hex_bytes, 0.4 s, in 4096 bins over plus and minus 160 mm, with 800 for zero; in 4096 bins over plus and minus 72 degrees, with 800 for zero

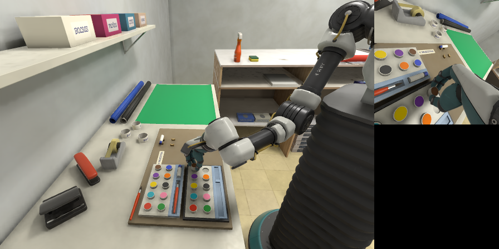R 21 478 501, 0 100 1, -53 0 85, 17, tips 15 30 124, 24 62 125, 7 62 125, -10 41 57, -22 41 52. Base. Camera 1374, -1 52 85, 100 1 0

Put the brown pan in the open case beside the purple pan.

7F17F784C800800800FBB8008008008008008008008008007F480B7F87FA8117F0800800800
